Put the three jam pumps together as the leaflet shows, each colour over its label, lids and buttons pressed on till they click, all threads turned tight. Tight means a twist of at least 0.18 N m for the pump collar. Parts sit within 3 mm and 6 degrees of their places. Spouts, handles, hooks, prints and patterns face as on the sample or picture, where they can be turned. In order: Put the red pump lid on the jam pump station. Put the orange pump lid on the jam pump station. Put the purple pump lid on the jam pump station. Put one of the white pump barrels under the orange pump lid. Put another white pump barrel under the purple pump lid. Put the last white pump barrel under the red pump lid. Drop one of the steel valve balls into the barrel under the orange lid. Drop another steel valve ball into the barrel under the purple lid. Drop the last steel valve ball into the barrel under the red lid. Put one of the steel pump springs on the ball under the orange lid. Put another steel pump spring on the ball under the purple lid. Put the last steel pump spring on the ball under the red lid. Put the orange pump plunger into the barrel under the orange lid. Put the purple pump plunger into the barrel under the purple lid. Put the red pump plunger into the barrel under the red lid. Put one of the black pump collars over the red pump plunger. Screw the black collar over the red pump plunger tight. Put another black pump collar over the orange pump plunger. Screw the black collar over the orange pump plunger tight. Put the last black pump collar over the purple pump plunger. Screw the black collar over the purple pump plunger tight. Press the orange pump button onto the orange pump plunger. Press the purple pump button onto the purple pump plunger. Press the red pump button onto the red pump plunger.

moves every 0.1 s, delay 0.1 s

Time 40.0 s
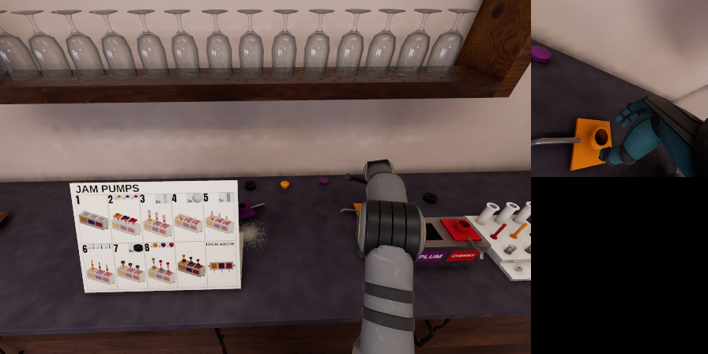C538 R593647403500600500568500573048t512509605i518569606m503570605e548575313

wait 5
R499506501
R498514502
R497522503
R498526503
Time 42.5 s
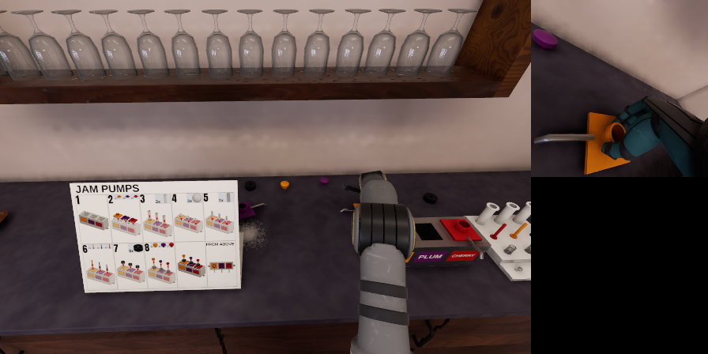C538 R592657404500600500568500573028t513516605i518556606m504558606e548580317

Rt501517496i499493497m500497498
hold
Ri500490498m500495499
hold
Ri500490497
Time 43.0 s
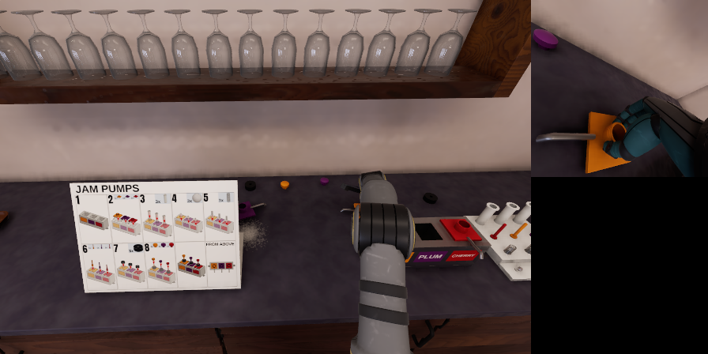C538 R592657404500600500568500573026t513519604i518557606m503558605e548580317

hold
hold
R500489500
R500479499500499501500
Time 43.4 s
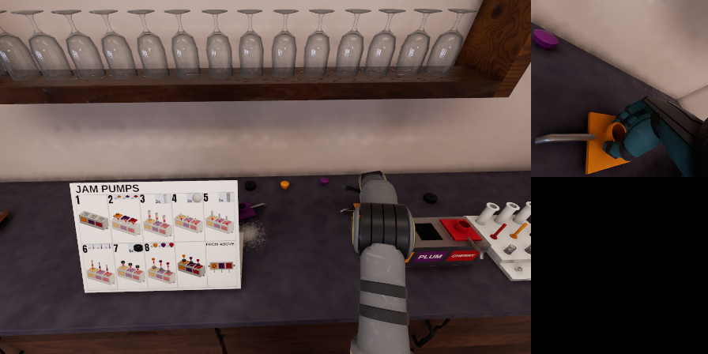C538 R592657404500600500568500573026t513519604i519556605m503558605e548579317

R500469497500493501500
R501466493499486501500
R501464491499479501500
R501465490498475501500
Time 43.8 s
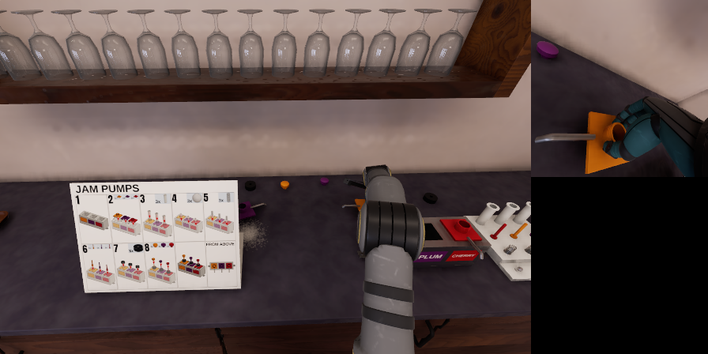C538 R592649403500600499562501579026t513519604i519556605m503558605e551574312

R500466490498474501500
R501466489498474501500
R501466489499474501500
R501467489499474501500
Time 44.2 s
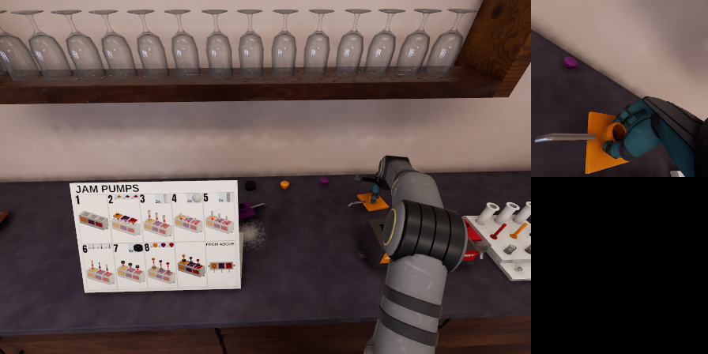C538 R592638400499600497538503593026t513519604i519556605m503558605e559569305

R500469488498474501500
R500470487498473501500
R500474484498473501500
R500480481498473500500
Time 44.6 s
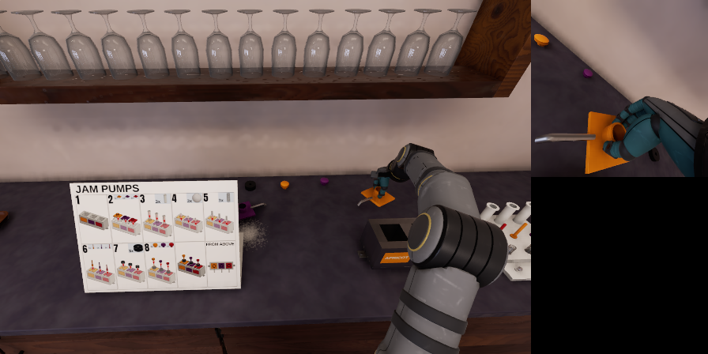C538 R592629396500600495510505599026t513519604i519556605m503558605e564568300

R500486476498474500500
R499492472498474500500
R499496469498474500500e514496481
R500498468498474499500
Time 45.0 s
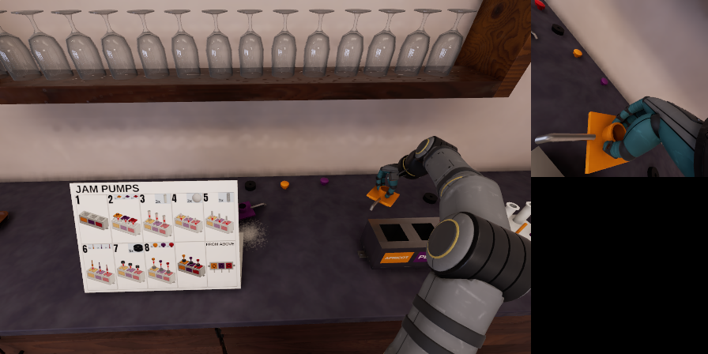C538 R592624388501600493482507598026t513519604i519556605m503558605e568566295

R500499467498474499500
R500499467498474499500
R499500467498474500500
R499500467498474500500
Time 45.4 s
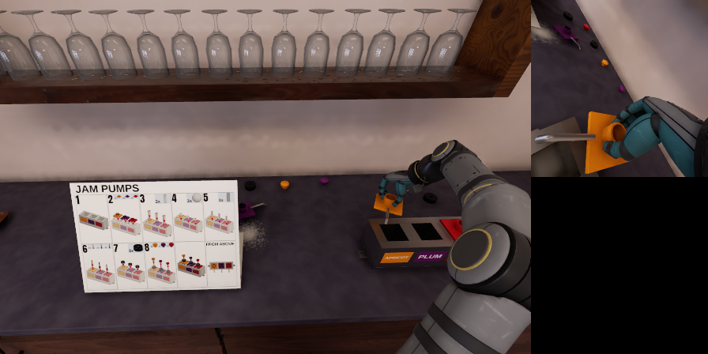C538 R592624378505600492455509589026t513519604i519556605m503558605e571565289

R499500466498474500500
R500500467498474499500
R499500470498476499500
R500502474498480499500
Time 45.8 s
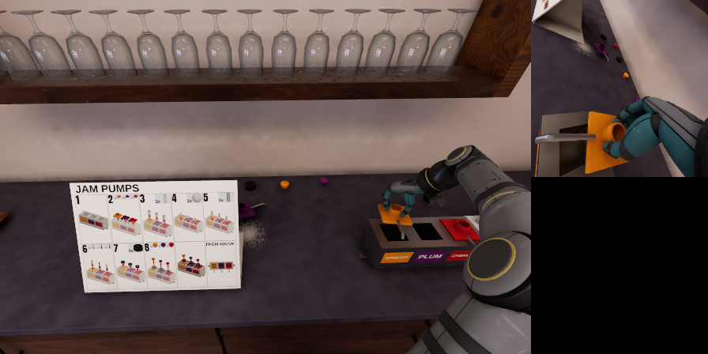C538 R592624368508599492433511573026t513519604i519556605m503558605e573564285

R499507482498485500500
R500512488
hold
R500507498
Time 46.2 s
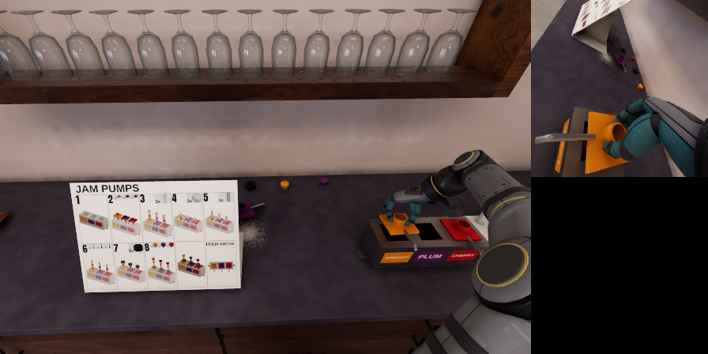C538 R591626362509599492422512561026t513519604i519556605m503558605e574564284

Rt502514497i499491498m501494498
hold
hold
hold
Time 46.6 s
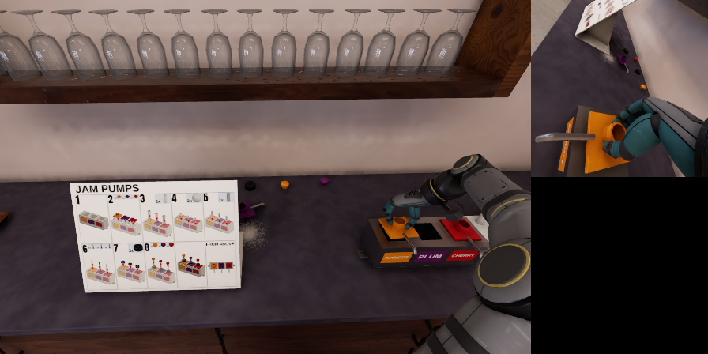C538 R591628361509599491422513561026t513519604i518557606m504558605e574564284

hold
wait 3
R500503500500499500500
R500506500500498499500
R500507500
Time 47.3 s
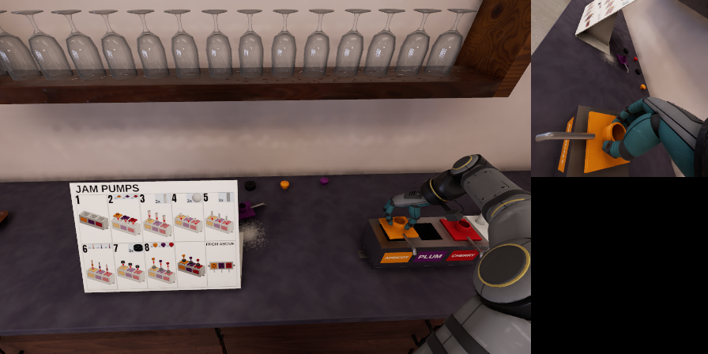C538 R591628361509599492421513560026t514519604i518557606m504558605e574564284

R499506500
R498504502
R496502503
R496501504
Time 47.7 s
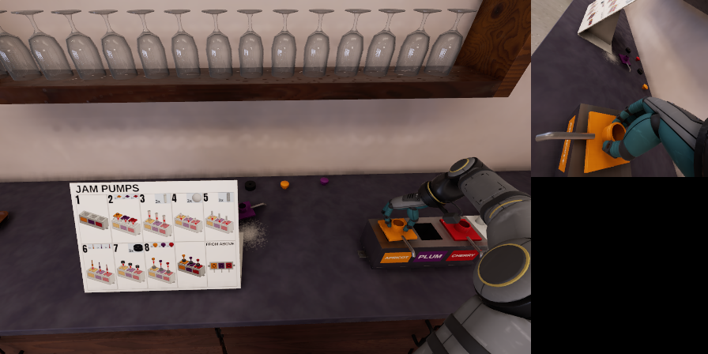C538 R591630362510599492421513559026t514519604i518557606m504558605e574565284

R496501504
R498502503502500502500
R500503501504500504500
R502504498506500507500
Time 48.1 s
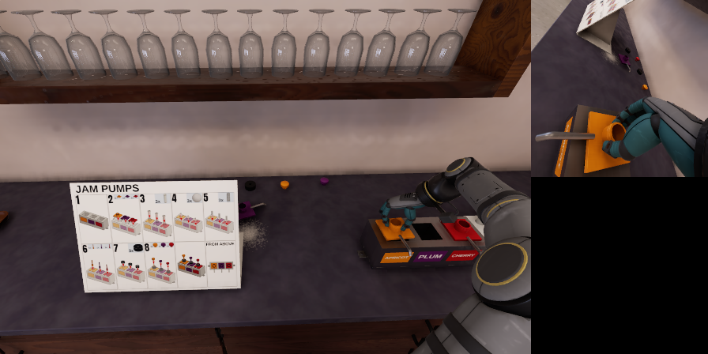C538 R590631363509599493421511560026t514518604i518556606m504557605e574565285

R503506497507500508500
R503506497506500507500
R504505497
R503503497502500502500
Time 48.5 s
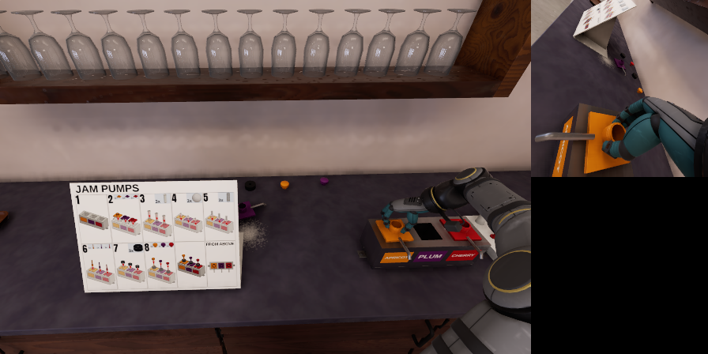C538 R591632362502600500420501560026t514518604i518556606m504557605e577566282

R501501499501500501500
hold
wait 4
R501504500
R501508500
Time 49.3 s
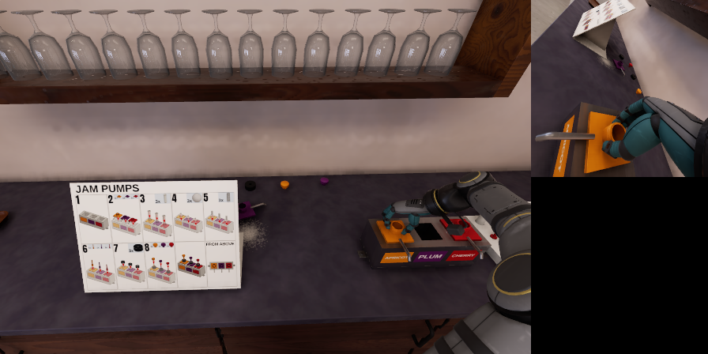C538 R591633362501600501420500560026t514518604i518556606m504557605e578566282

R501510500
R501512500
R501513500
R501514500t500514497i499491497m500496499
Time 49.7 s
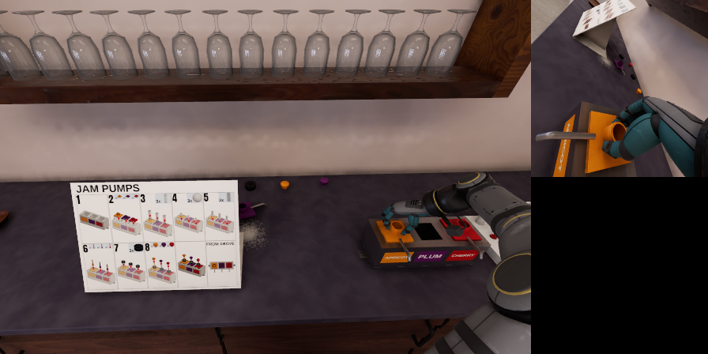C538 R591633362501600501420500560025t514519604i518556605m504557605e578566282

hold
hold
hold
R501508500
R501503500
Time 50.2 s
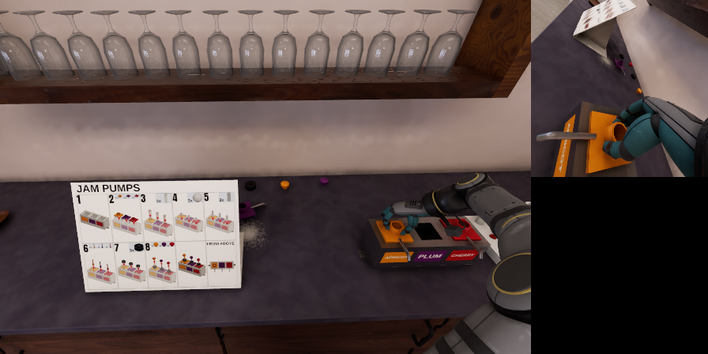C538 R591634362501600501420500560026t513519604i518556605m504558605e578566283

R501499500
R501496500
hold
R501497500
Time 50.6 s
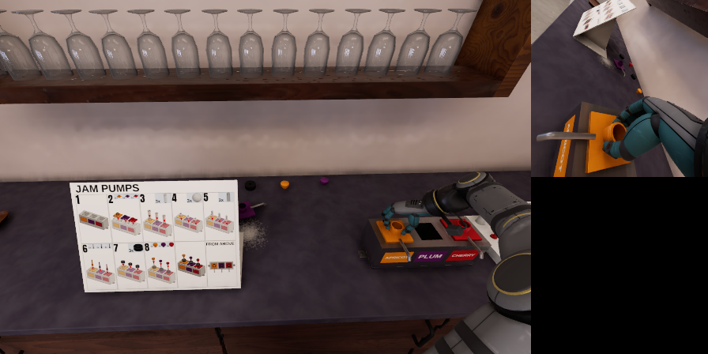C538 R591633361501600500420500560026t513519604i518557605m504558605e577566282

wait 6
Rt500507499i500495499m500497499
Rt499500500i500499500m500499500
Rt500499500i500501500m500501500
Rt500498500i500502500m500502500
Rt500498500i500502500m500502500
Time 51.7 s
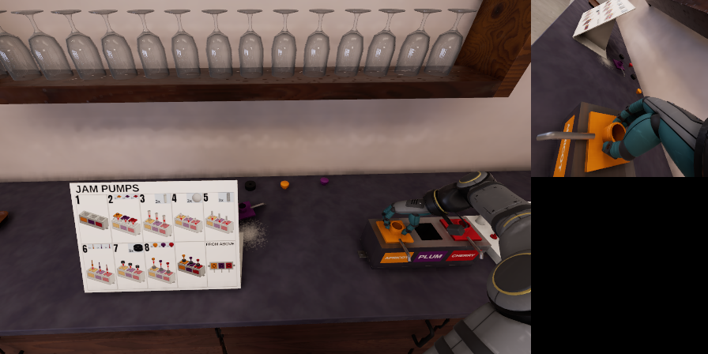C538 R591633361501600501420500560030t513517605i518559606m504560606e577566282

R500500500t500497500i500502500m500503500
Rt500495500i500507500m500506500
hold
hold
hold
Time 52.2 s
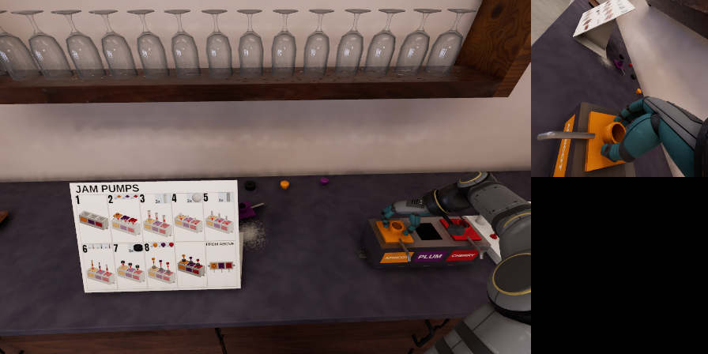C538 R591633361501600501420500560040t513513605i518566606m504566606e577566282

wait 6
R499500501
hold
hold
R499490501t500497500i500503500m500503500
R497479501
R487468505500501500500t500497500
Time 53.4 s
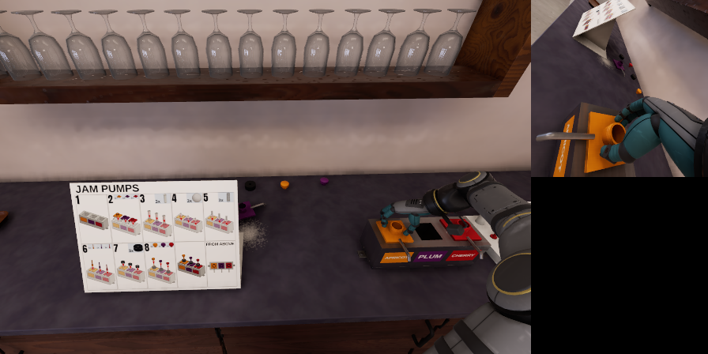C538 R591632362501600501420500560044t513511605i518568606m504568606e577565282

R474464510
R457472517500502500500
R444484523
R436494526500502500500
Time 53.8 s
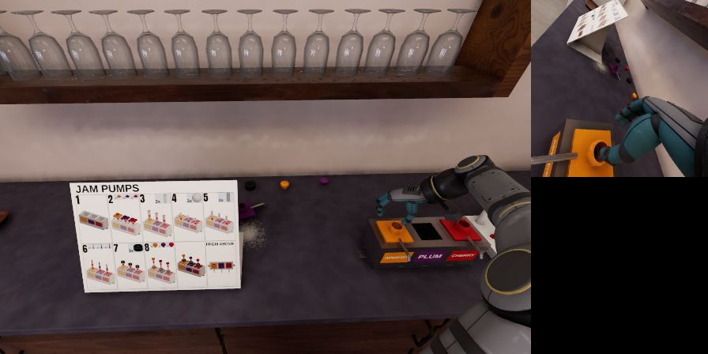C538 R583622365501600501421500561048t513509605i518570606m504570606e571561282

R432498527500502500500
R431499527500502501500
R431500527500502501500
R431500527500502501500
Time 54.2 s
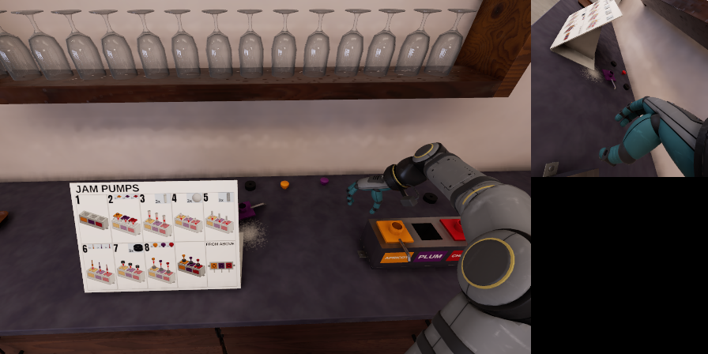C538 R562621373501600500422501563048t513509605i518570606m504570606e565559286

R431500527500503500500
R431499527
R432499527501502500500
R432499527501502500500
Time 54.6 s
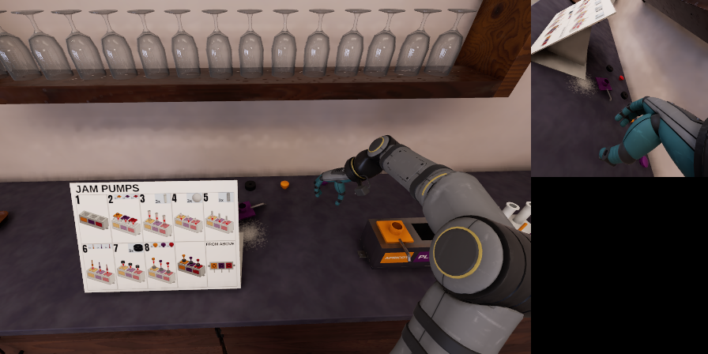C538 R541621382501600500424501565048t513509605i518570606m504570606e559560292

R432500527501502501500
R431500527500502501500
R431500527500502501500
R431500527500503500500
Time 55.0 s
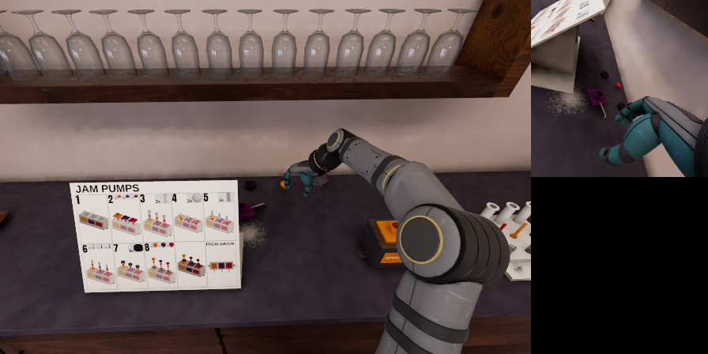C538 R519621391500600500425500566048t513509605i518570606m504570606e552563301

R432502527
R434511526501503500500
R438522524
R448537521501503501500
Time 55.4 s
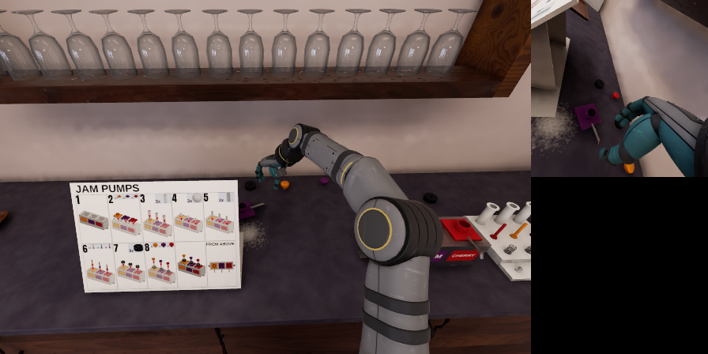C538 R499622399501600499427501568048t513509605i518570606m504570606e542571311

R458549516
R470553512
R478551509500502500500
R486540506
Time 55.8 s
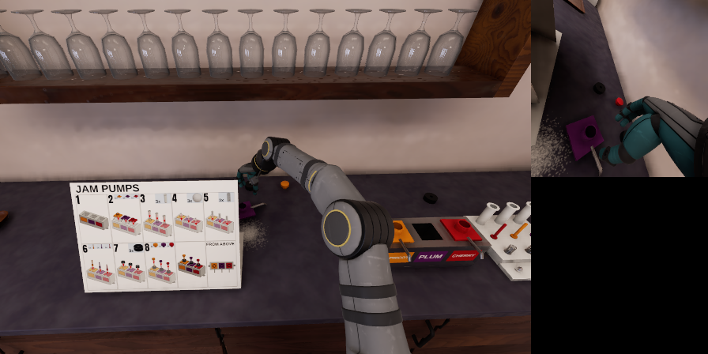C538 R485637405500600500429500570048t513509605i518570606m504570606e535580317

R491529504
R495516502
hold
hold
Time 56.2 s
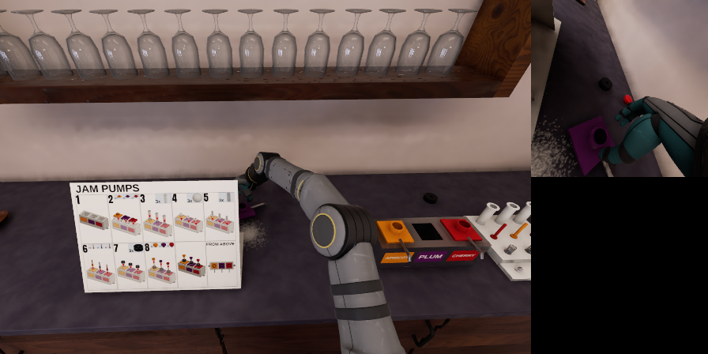C538 R482646406500600499429501571048t513509605i518570606m504570606e533583319

hold
R501500499
hold
hold
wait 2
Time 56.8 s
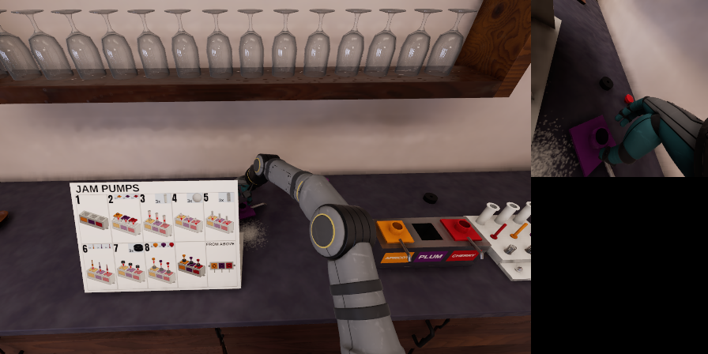C538 R482646406500600500429500571048t513509605i518570606m504570606e533583319

hold
R501499500
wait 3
R501499500
hold
hold
R499506500
R498514499
R496522499
R497526499
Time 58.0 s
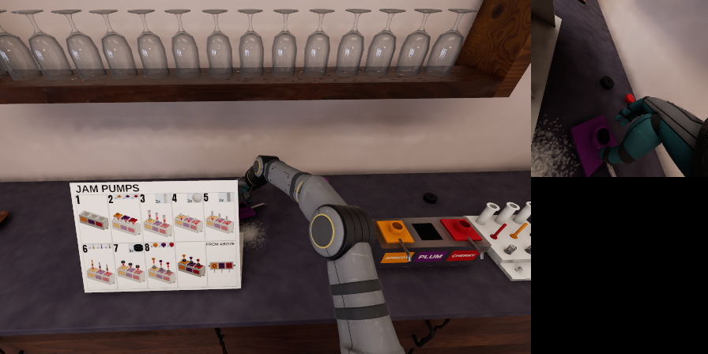C538 R481650406500600499430501571048t513509605i518570606m504570606e533584320

R498524499
R499519499
hold
R500505500
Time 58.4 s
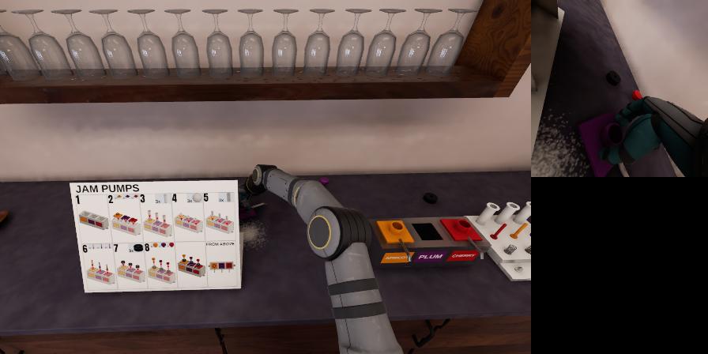C538 R481656406500600499430500571048t513509605i518570606m504570606e533587321

hold
Rt500503500i500498500m500497500
Rt500506500i500496500m500494500
Ri500496500
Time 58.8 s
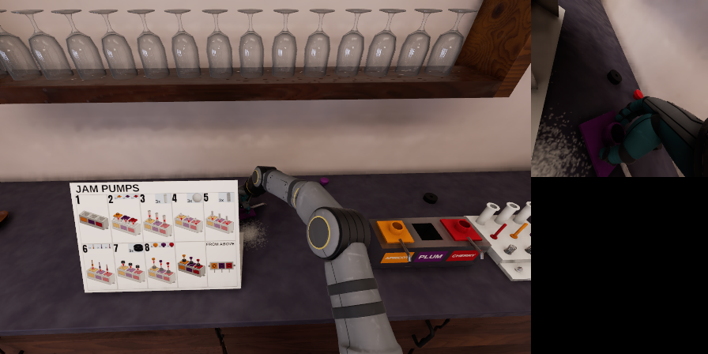C538 R480657406500600500429500571044t513511605i518568606m504567606e533587321

Rt500505500i500495500m500494500
Rt500504500i500495500m500494500
Rt500504500i500494500m500494500
Rt500504500i500494500m500494500
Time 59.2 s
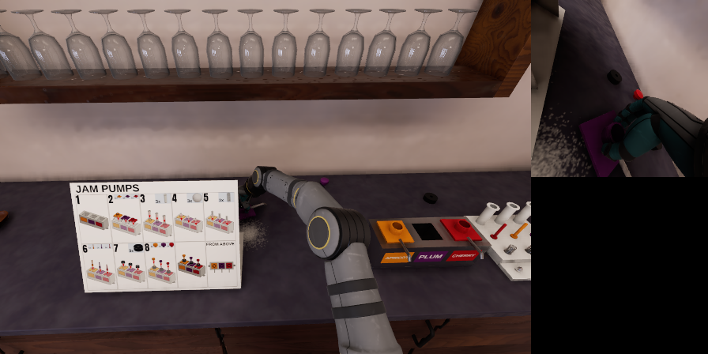C538 R480657406500600500429500571032t513516605i518562606m504560606e533587321

Rt500504500i500494500m500494500
Rt500499500i500494500m500499499
Ri500493500
Rt500507499i499497499m500496499
